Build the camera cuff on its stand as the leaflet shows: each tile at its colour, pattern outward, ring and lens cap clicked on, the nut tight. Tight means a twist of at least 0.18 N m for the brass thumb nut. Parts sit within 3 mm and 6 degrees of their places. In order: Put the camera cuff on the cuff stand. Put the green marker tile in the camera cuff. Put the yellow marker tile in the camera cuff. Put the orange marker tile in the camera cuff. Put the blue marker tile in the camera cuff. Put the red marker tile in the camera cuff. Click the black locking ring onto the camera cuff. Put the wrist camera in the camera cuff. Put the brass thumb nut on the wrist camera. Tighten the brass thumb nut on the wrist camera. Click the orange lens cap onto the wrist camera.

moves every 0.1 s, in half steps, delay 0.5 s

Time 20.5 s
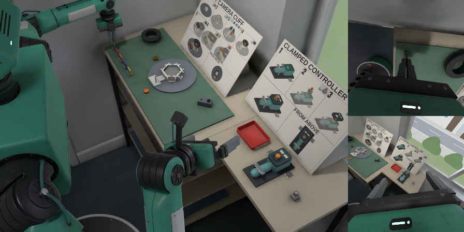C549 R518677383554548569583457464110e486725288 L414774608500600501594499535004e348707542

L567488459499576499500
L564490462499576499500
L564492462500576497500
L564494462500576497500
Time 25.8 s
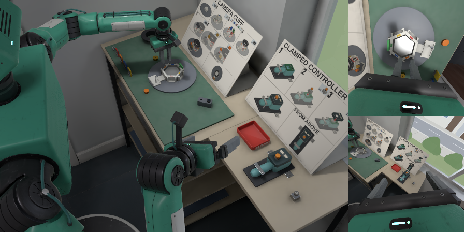C549 R518677383554548569583457464110e486725288 L476770563501600501411501454021e386710549

L412520497
L442524497
L469524498
L486516498
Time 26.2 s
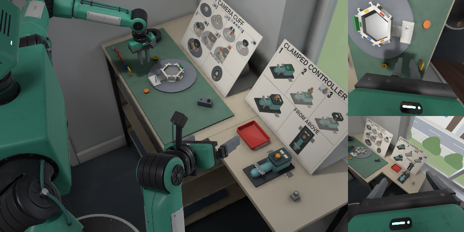C549 R518677383554548569583457464110e486725288 L452770563501600501411501454021e366688553

L493504499
hold
hold
hold
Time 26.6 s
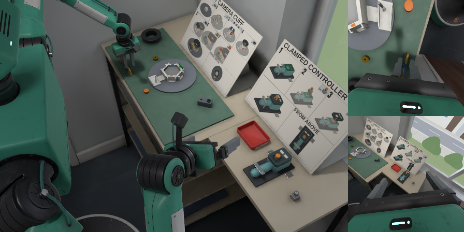C549 R518678383555548569583458464110e486725288 L437775562500600501411501454021e366661555

L499498499
hold
hold
hold
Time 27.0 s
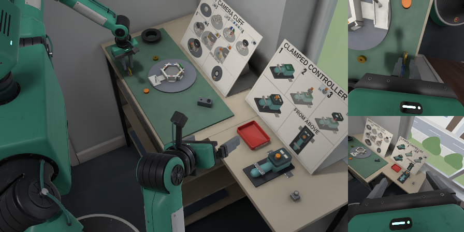C549 R518677383555548569583457464110e486725288 L436777562500600500411500454021e366661555

L501508499
L504516498501498499500
L503520497
L501516499
L499508499
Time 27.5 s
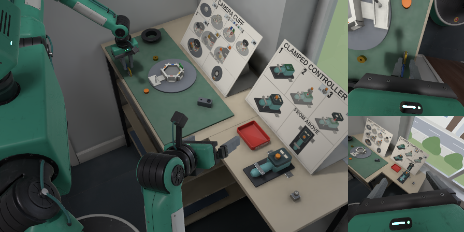C549 R518677383554548569583457464110e486725288 L436777562500600500411500454021e366661555

L497502497
hold
hold
L499496499500500500479
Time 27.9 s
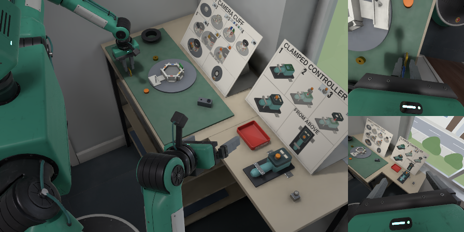C549 R518677383554548569583457464110e486725288 L437780563501600501412501453021e365666555

hold
hold
hold
hold
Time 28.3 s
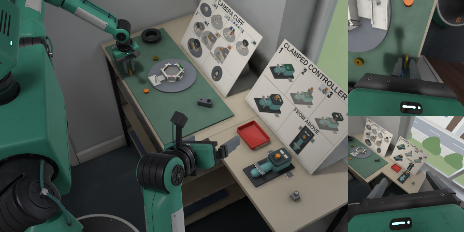C549 R518677383554548569583457464110e486725288 L437782562501600501412501453021e365668555

hold
L500478497500496500500
L506456497500486500500
L527438492500464500500
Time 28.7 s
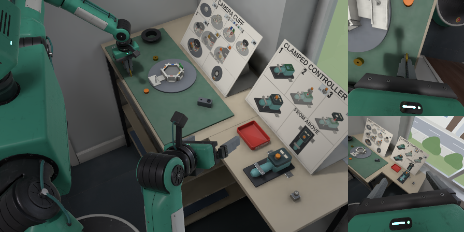C549 R518677383554548569583457464110e486725288 L437781563501600501412501453004e365668555

L549434489501440499500
L565448487500428500500
L572468485500424500500
L575482485500420500500e511660488
L575486485500420500500
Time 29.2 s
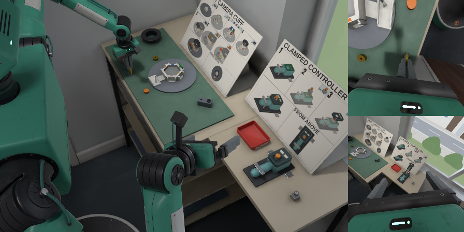C549 R518677383555548569583457464110e486725288 L438776563500600501416501446004e365664555

L573488484500422500500
L573492481501422501500
L573494484503422500500
L573496484501420499500
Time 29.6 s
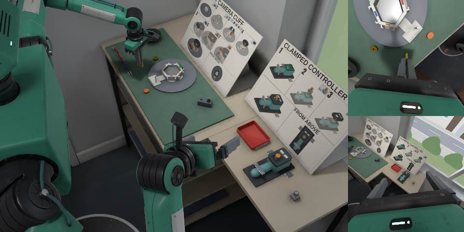C549 R518677383554548569583457464110e486725288 L452766560500600500455501411004e364676554

L576498484501422499500
L577502482501422499500
L577510482501428499500
L572518485501438499500
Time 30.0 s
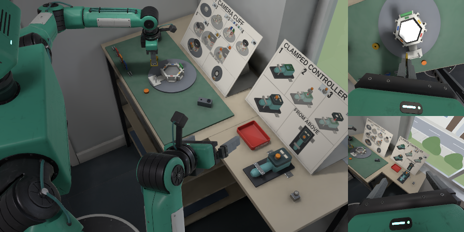C549 R518678383554548569583457464110e486725288 L468765557499600500512500401004e374703551

L551522487501454499500
L527524492501470499500
L508514497
L499504499499496499500
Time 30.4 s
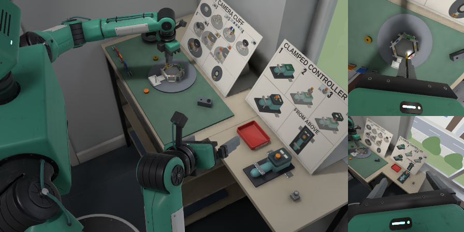C549 R518678383555548569583457464110e486725288 L485766554500600500564500423004e390717545

hold
hold
hold
hold
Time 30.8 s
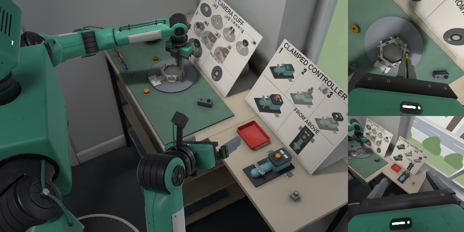C549 R518678383554548569583457464110e486725288 L494771552500600500584501446004e402724539

hold
L497502500
L497510500501502499500
L497512500
L499510499
L499514499
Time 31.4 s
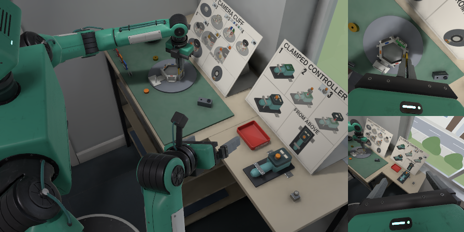C549 R518678383554548569583457464110e486725288 L494771552500600500585500447004e402725539

L499520499
L499522499
L499520499
L499512499
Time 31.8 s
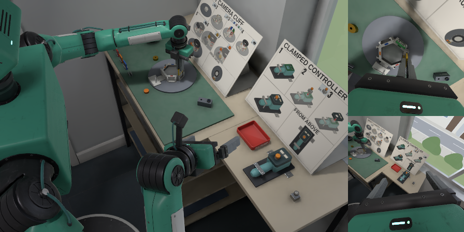C549 R518678383554548569583457464110e486725288 L494773552501600500584500446004e402725539

hold
hold
hold
L497498497500500500514
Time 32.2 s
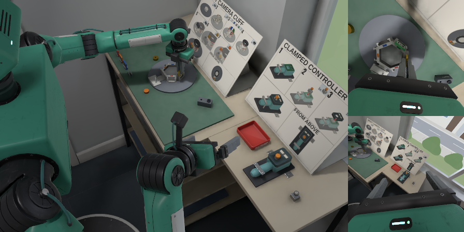C549 R518678383554548569583457464110e486725288 L494777552501600500584500446004e402726538

hold
hold
hold
hold
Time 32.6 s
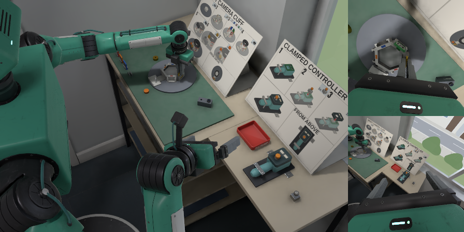C549 R518677383554548569583457464110e486725288 L494779552501600500584500446004e402727537

hold
L494476500500496500500
L485456505500492500503
L455454521500484500500
L424466533500474500500
L406478541500466500500
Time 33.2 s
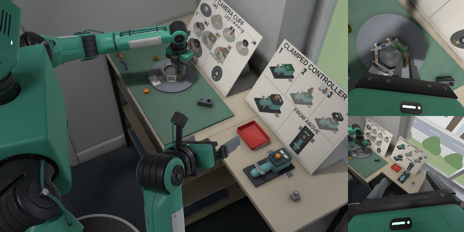C549 R518678383554548569583457464110e486725288 L494779552500600500584500446018e402727537

L405488542499462501500
L404494544499458501500
L405496542500456500500e416460516
L404496544500454500500
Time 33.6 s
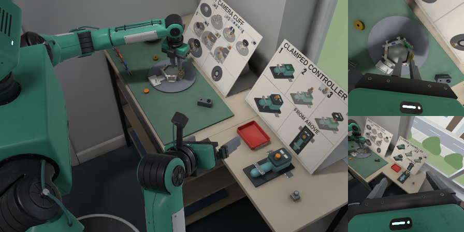C549 R518678383554548569583458464110e486725288 L488772555500600500589500454021e398724540

L404498544500454500500
L405500542500456500500
L402504542499456501500
L402506542499458501500e436500478
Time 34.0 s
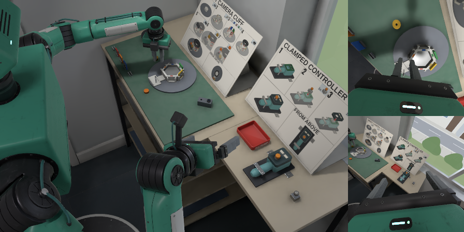C549 R518677383554548569583457464110e486725288 L468769564500600500598500481021e379718544

L406510541501462501500e444516472
L416516536501468501500
L430522530500474503500
L454524520500484503500
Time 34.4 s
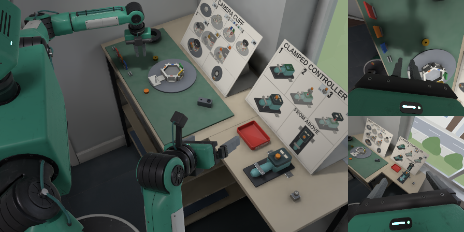C549 R518677383554548569583457464110e486725288 L448769574501600500599499515021e361709546

L475522509501490501500
L487514502
hold
hold
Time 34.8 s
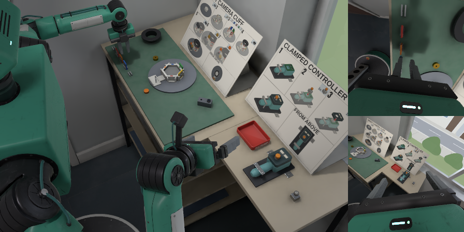C549 R518677383554548569583457464110e486725288 L429772583501600500592499540021e347711540

hold
hold
hold
hold
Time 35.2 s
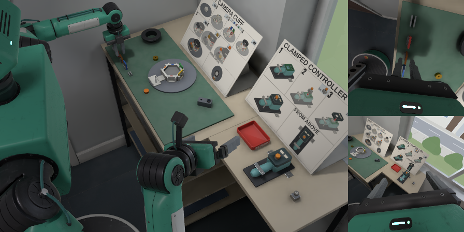C549 R518677383554548569583457464110e486725288 L424776585500600500589500546021e345714537

L500508497
L500518497
L500522497
L500518497
L499508499
hold
L498498496
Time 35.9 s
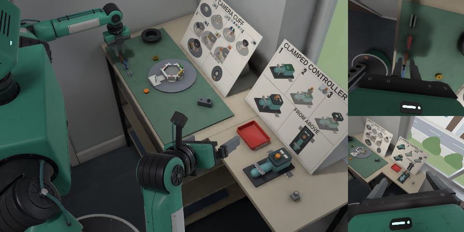C549 R518677383554548569583457464110e486725288 L424778585500600500589500546021e345714537

L498498496499500499479
hold
hold
hold
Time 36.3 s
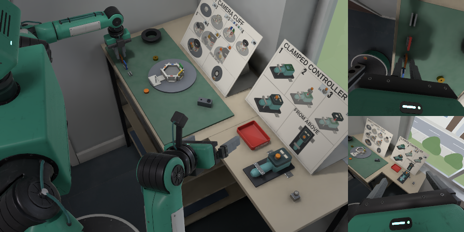C549 R518677383554548569583457464110e486725288 L425781586500600501589500546021e346715537

hold
hold
L499480499500502500500
L501460496500506500500
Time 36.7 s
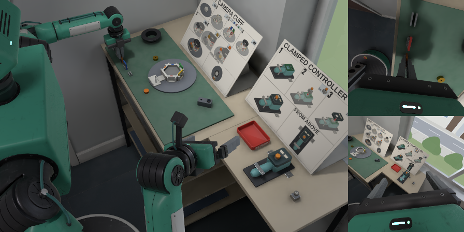C549 R518677383554548569583457464110e486725288 L424781585500600500589500546004e345715537

L514440491501516501500
L532432484501528501500
L557440474500540500500e531458535
L577458465500546500500e545454540
L587472461500550500500
L588482459499552499500
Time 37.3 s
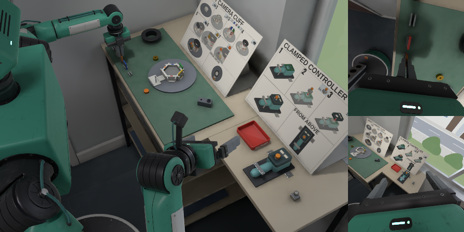C549 R518677383554548569583457464110e486725288 L425778585500600500590500544004e345714537

L587490461499554499500
L584494464500552497500
L587500464500550497500
L589506461499548499500
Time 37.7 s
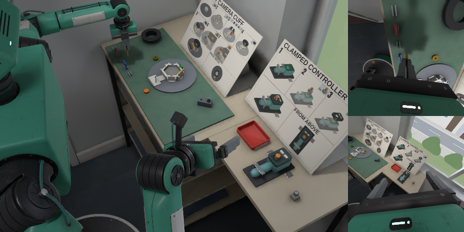C549 R518677383555548569583457464110e486725288 L436766580500600501598500519004e351706544

L582512462501540499500
L568518468501532499500
L545522479501522499500
L522522488501514499500
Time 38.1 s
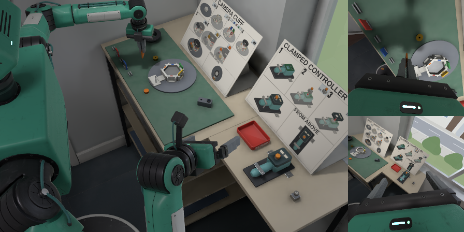C549 R518678383555548569583457464110e486725288 L455764573500600500598500481004e365703549

L506514494
L500504497500502500500
hold
hold
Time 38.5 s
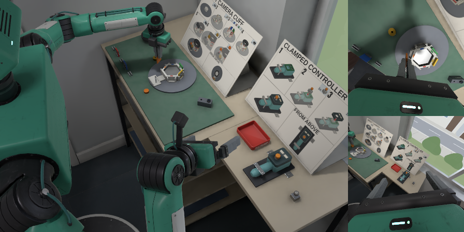C549 R518678383554548569583457464110e486725288 L472767566500600500588500452004e381713547

hold
hold
hold
L499504499
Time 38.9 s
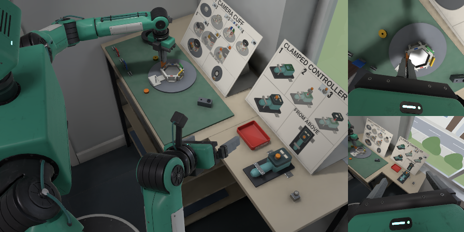C549 R518677383555548569583457464110e486725288 L475771564500600500584500446004e384716546

L499510499
L499510499
L497508497
L498514496
L500520497
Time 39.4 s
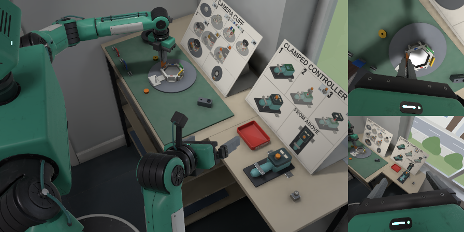C549 R518677383554548569583457464110e486725288 L476771564500600500584500446004e384716546

L499522499
L499518499
L497510497
L497502497
